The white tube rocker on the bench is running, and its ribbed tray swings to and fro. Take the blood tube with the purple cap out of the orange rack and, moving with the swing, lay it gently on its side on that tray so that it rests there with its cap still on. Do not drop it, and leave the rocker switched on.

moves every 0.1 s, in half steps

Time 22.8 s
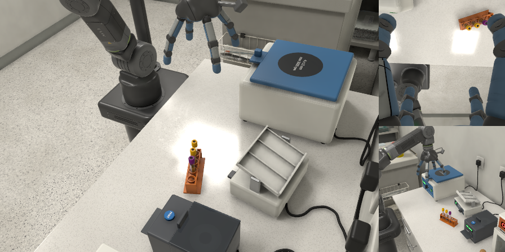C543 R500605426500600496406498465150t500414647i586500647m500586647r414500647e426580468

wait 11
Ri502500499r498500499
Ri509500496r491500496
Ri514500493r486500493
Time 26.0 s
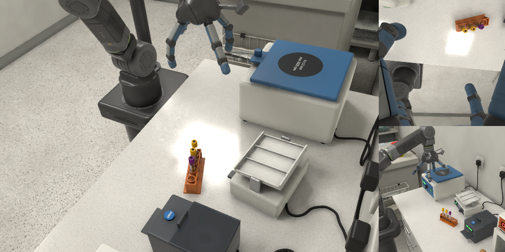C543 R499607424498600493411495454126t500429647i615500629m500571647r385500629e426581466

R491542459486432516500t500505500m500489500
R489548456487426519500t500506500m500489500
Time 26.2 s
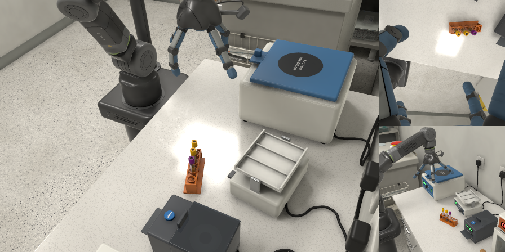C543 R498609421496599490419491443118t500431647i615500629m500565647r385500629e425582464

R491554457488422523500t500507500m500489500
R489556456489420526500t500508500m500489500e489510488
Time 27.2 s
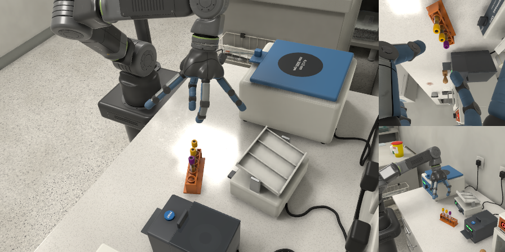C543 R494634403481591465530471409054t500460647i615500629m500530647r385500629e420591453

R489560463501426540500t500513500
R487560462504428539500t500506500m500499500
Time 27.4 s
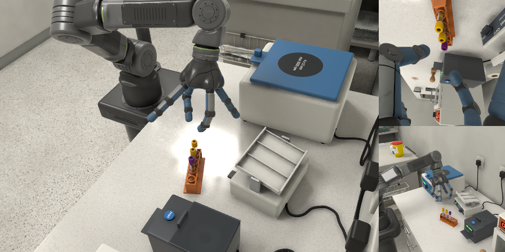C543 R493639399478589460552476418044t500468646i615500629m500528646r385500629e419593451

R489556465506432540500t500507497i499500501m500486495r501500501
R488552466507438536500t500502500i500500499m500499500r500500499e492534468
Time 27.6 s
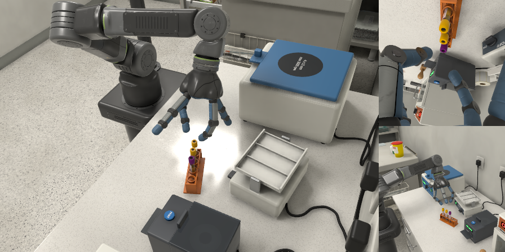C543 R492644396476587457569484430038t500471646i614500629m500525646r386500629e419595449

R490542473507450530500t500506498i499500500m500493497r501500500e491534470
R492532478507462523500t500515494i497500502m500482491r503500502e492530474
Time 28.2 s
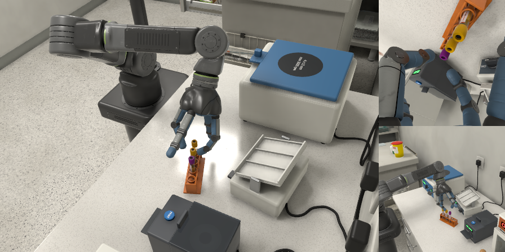C543 R490651392474585453588500452033t500475646i609500634m500524646r391500634e418600445

Ri504500497r496500497
Ri504500496r496500496
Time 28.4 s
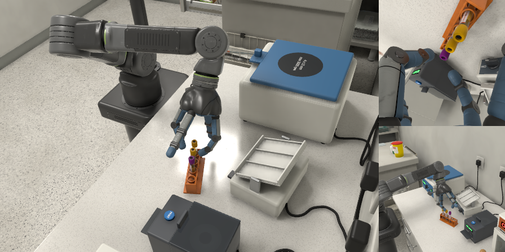C543 R490651392474585453588500452036t500474646i611500633m500526646r389500633e418600445

hold
Ri503500497r497500497
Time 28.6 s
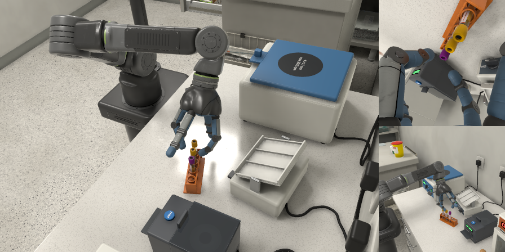C543 R490651392474585453588500452036t500474646i611500632m500526646r389500632e418600445

R498504499t500501500m500499500
R497512495t500507497i502500498m500490496r498500498
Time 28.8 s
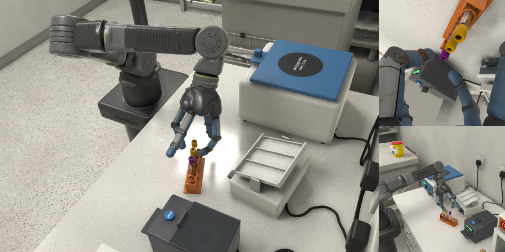C543 R490651392474585453588500452036t500474646i611500632m500526646r389500632e418600445

R496524492502500501500t500502500i503500497m500499500r497500497
R497536491t500505498m500493497
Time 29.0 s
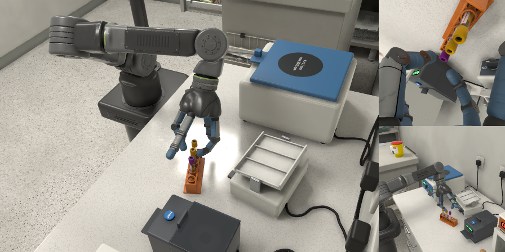C543 R490652391474585453588500452028t500478645i611500633m500521645r389500633e417600445

R497542491t500512495i501500499m500483492r499500499
R496542492t500501500i504500496m500498500r496500496
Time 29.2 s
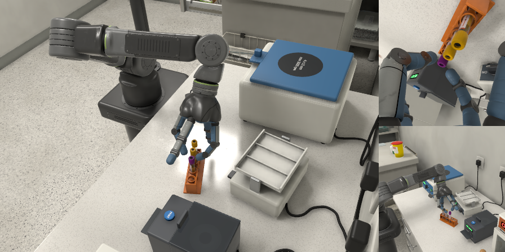C543 R489655390474585454588500452018t500482644i610500633m500516642r390500633e417601444

R498536493t500494503i503500498m500508504r497500498
R499526497i503500498r497500498
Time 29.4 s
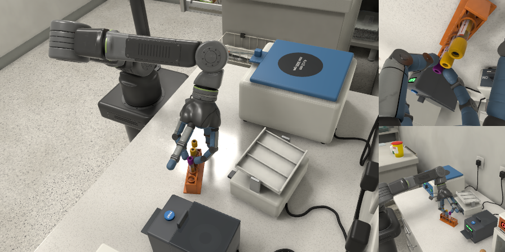C543 R489659390474585454588500452021t500481645i610500633m500517644r390500633e417602443

R499516497i504500496r496500496
Ri503500497r497500497
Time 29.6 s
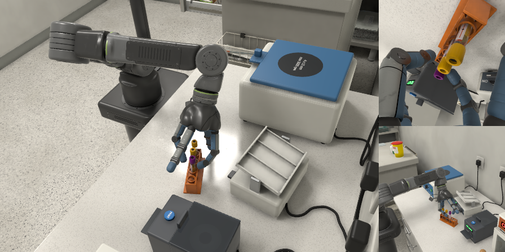C543 R489661390474585454588500452031t500477646i611500632m500523646r389500632e417603443

Ri504500496r496500496
R500500500i503500498r497500498
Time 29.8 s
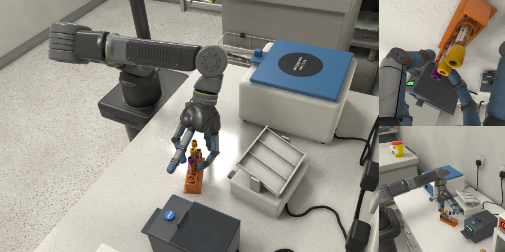C543 R489661389474585454588500452032t500476647i611500633m500524646r389500633e417603443

hold
Ri504500497r496500497
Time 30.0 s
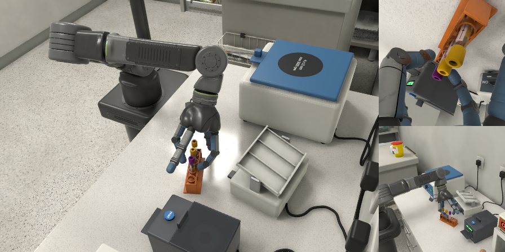C543 R489661389474585454588500452032t500476647i612500631m500524646r388500631e417603443

Ri502500498r498500498
hold
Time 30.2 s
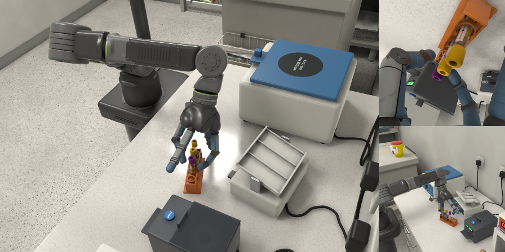C543 R489661389474585454588500452032t500476647i614500630m500524646r386500630e417603443

Ri501500499r499500499
hold
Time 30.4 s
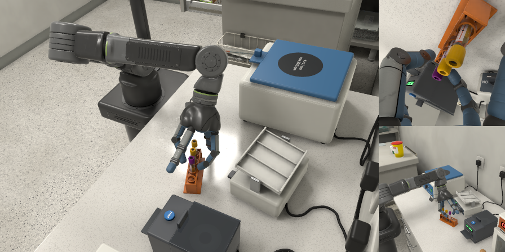C543 R489661389474585454588500452032t500476647i612500631m500524646r388500631e417603443

Ri503500497r497500497
hold
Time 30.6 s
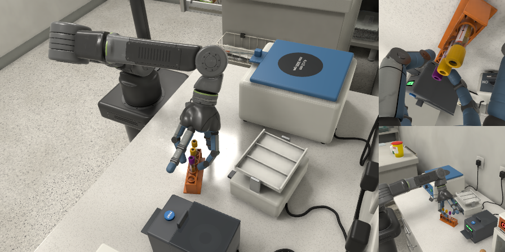C543 R489661389474585454588500452032t500476647i613500631m500524646r387500631e417603443

hold
Ri503500497r497500497
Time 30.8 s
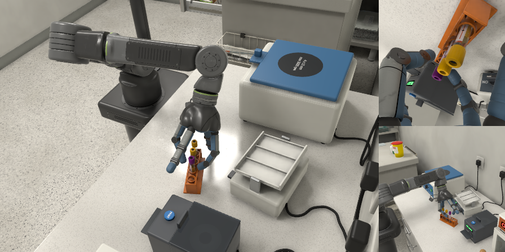C543 R489661389474585454588500452032t500476647i612500631m500524646r388500631e417603443

hold
hold
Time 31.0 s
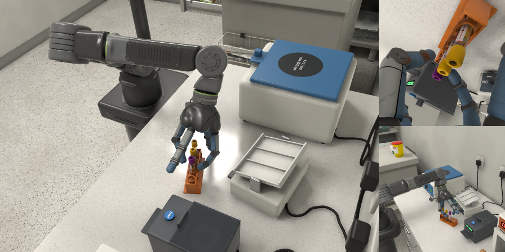C543 R489661389474585454588500452032t500476647i612500631m500524646r388500631e417603443

hold
hold
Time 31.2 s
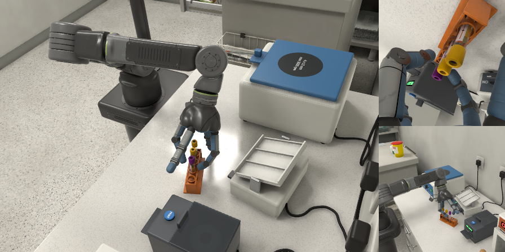C543 R489661389474585454588500452032t500476647i612500631m500524646r388500631e417603443

hold
hold
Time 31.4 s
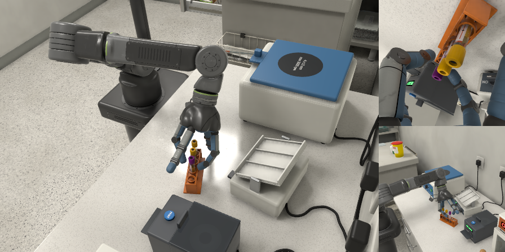C543 R489661389474585454588500452032t500476647i612500631m500524646r388500631e417603443

Rt500503500i502500498m500498500r498500498
Rt500505500m500496500
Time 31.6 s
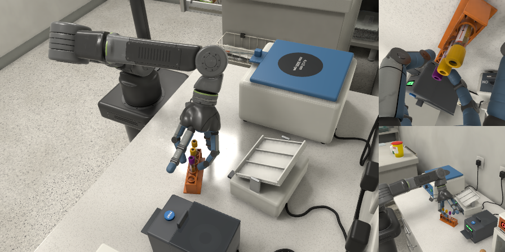C543 R489661389474585454588500452031t500477647i612500631m500524646r388500631e417603443

Rt500505500
Rt500505500m500496500
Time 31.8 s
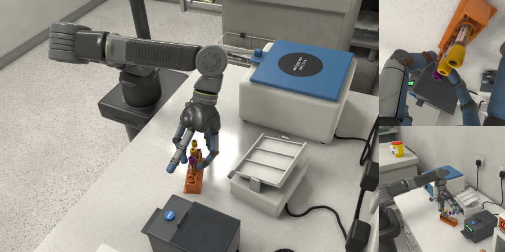C543 R489661389474585454588500452025t500480647i612500632m500521646r388500632e417603443

Rt500505500m500496500
Rt500505500m500496500
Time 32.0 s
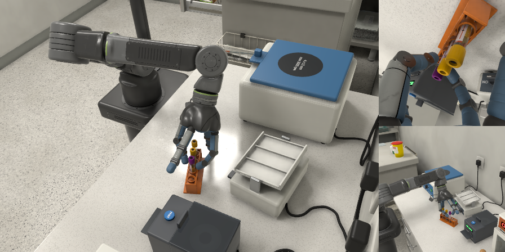C543 R489661389474585454588500452021t500483647i612500632m500520646r388500632e417603443

Rt500505500m500496500
Rt500505500m500495500
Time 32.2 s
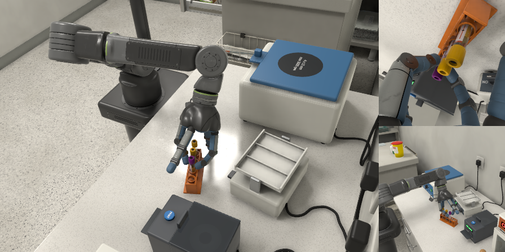C543 R489661389474585454588500452014t500487647i612500632m500517646r388500632e417603443

Rt500505500m500495500
Rt500505500m500495500
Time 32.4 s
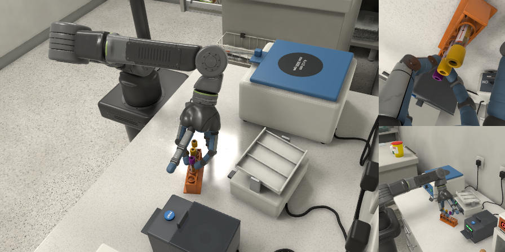C543 R489661389474585454588500452010t500489647i612500632m500515647r388500632e417603443

Rt500502498m500496498
Rt500505496i501500499m500491495r499500499
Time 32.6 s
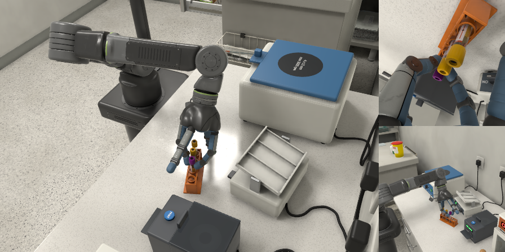C543 R489661389474585454588500452009t500490647i612500632m500515648r388500632e417603443

Rt500508494i497500502m500487492r503500502
Ri494500505r506500505
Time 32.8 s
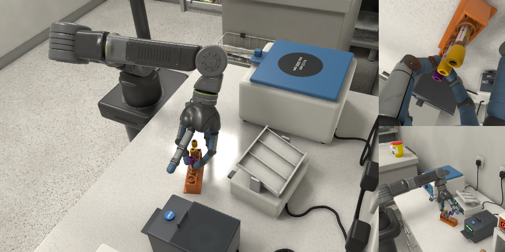C543 R489661389474585454588500452008t500490646i611500633m500513646r389500633e417603443

Rt500509496i494500505r506500505
Ri496500503r504500503
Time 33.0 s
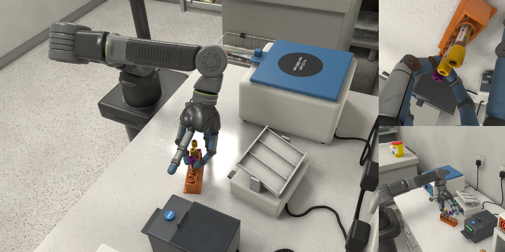C543 R489661389474585454588500452007t500490646i605500637m500513646r395500637e417603443

Ri497500502r503500502
hold
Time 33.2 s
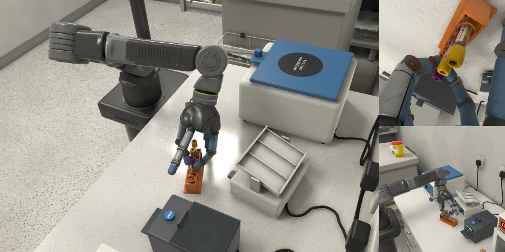C543 R489661389474585454588500452007t500490646i603500639m500513646r397500639e417603443

hold
Ri498500501r502500501
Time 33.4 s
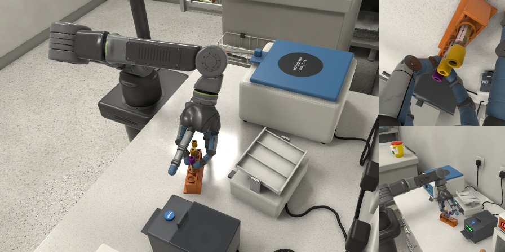C543 R489661389474585454588500452007t500490646i602500639m500513646r398500639e417603443

hold
Ri497500502r503500502
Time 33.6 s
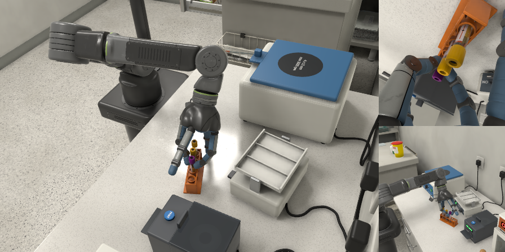C543 R489661389474585454588500452007t500490646i601500640m500513646r399500640e417603443

Ri496500502m501488494r504500502
hold
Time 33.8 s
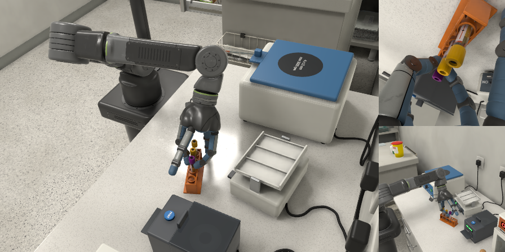C543 R489661389474585454588500452007t500490646i599500641m500513646r401500641e417603443

hold
Ri497500502m500488494r503500502
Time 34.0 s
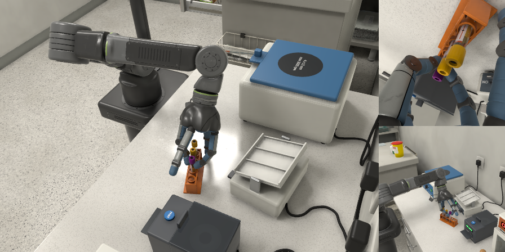C543 R489661389474585454588500452007t500490646i596500642m500514646r404500642e417603443

Ri496500502r504500502
hold
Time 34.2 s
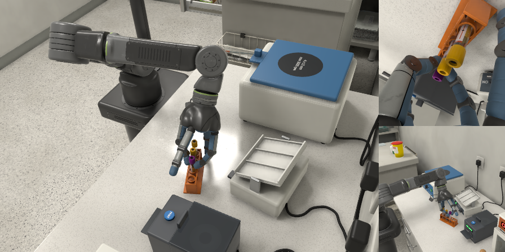C543 R489661389474585454588500452007t500490646i594500644m500514646r406500644e417603443

Ri499500500r501500500
Ri499500500r501500500
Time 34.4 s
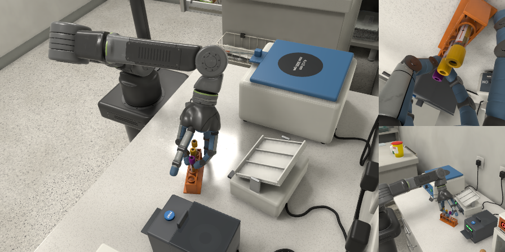C543 R489661389474585454588500452007t500490646i592500644m500514646r408500644e417603443

hold
R500496500i497500501r503500501
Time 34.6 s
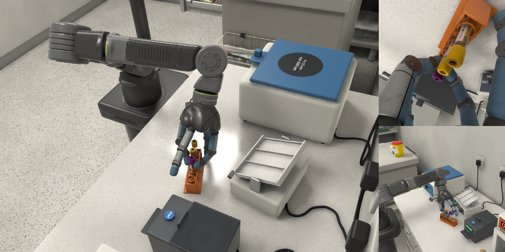C543 R489661389474585454588500452007t500490646i592500644m500514646r408500644e417603443

R500488500
R500474500
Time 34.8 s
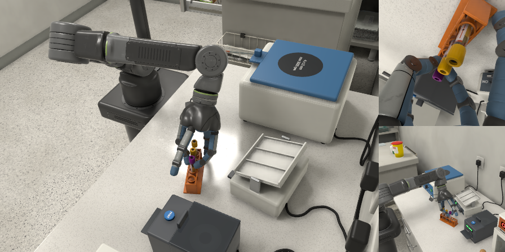C543 R489660389474585454588500452007t500490646i590500645m500514646r410500645e417602443

R500462500
R500448500
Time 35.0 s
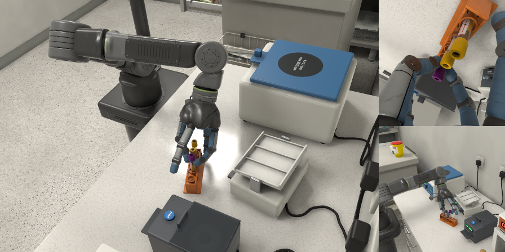C543 R489658389474585454588500452007t500490646i590500645m500514646r410500645e417602444

R502438501
R504428499495504496500e504484512
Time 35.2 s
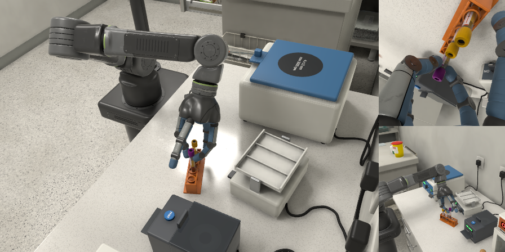C543 R489653389474585454588500452007t500490646i590500645m500514646r410500645e417600445

R511426499492508491500
R520426498485516480500
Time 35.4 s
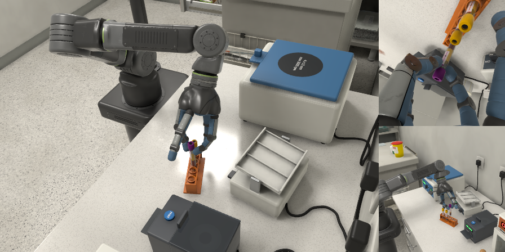C543 R490647389475585453587498450007t500490646i590500645m500514646r410500645e418599446

R530430498478524471500
R539438498472532459500
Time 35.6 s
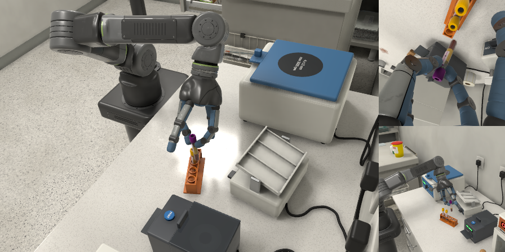C543 R492641389478584450583489446007t500490646i590500645m500514646r410500645e418597447

R547450497468540445500
R552466496470544433500e487498508
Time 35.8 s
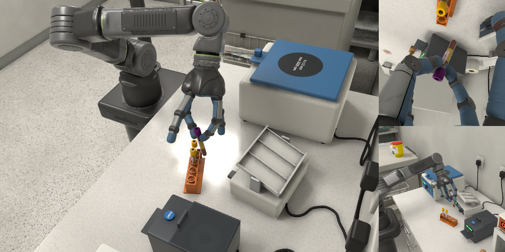C543 R495636389484582445575473439007t500490646i590500645m500514646r410500645e418596449

R558478496472544425500e480506502
R559488494480544422500e477516494
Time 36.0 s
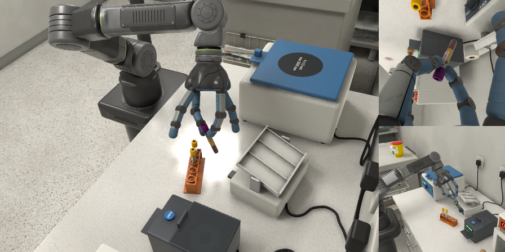C543 R501633388493579439559454433007t500490646i590500645m500514646r410500645e417596449

R559494494486542415500
R559498494496540412500
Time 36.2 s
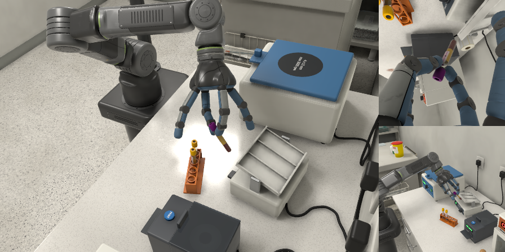C543 R506633388504576436538439430007t500490646i590500645m500514646r410500645e415597448

R557502494505540411500
R557504494515538412500e475542475
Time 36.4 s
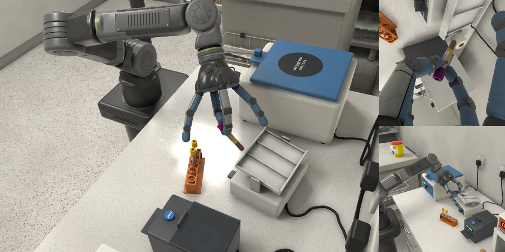C543 R510633387513574434519433428007t500490646i590500645m500514646r410500645e413600447

R558506492523538413500e477550469
R558510492533536414500e480558464
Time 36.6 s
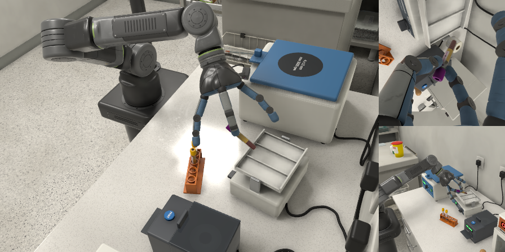C543 R515633387524573436494435424007t500490646i590500645m500514646r410500645e411603445

R558512492541534417500e485560463
R555514493546532425500e491560463
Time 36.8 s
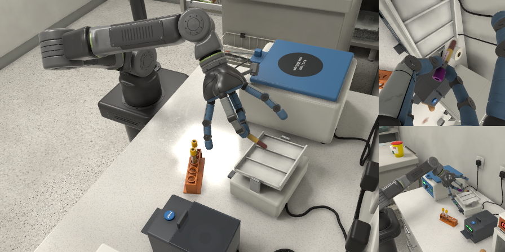C543 R521634386538571441466451420007t500490646i590500645m500514646r410500645e410608442

R551514492548530432500
R542514493546524446500
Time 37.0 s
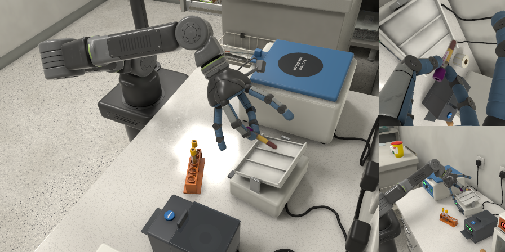C543 R526635386548570447451471418007t500490646i590500645m500514646r410500645e409613439

R534510494539518458500
R524508498528512473500
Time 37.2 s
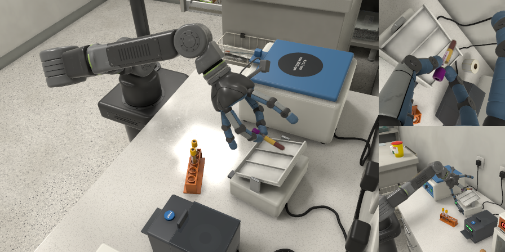C543 R529636385554569452443489419007t500490646i590500645m500514646r410500645e410616437

R514504496518508485500
R507504498509504492500
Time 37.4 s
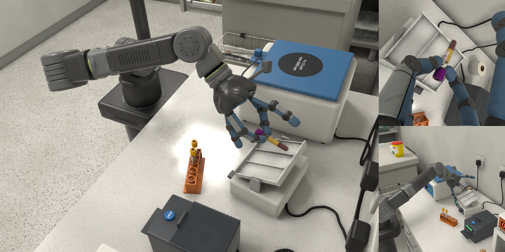C543 R531636385557569455440497420007t500490646i590500645m500514646r410500645e410618436

hold
R502500501
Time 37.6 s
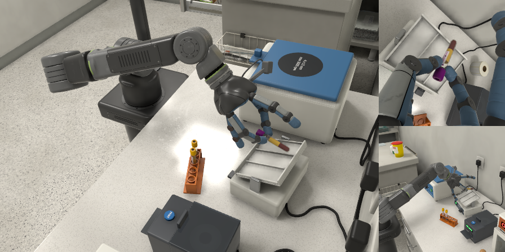C543 R531637385557569456440499420007t500490646i590500645m500514646r410500645e410618435

hold
hold
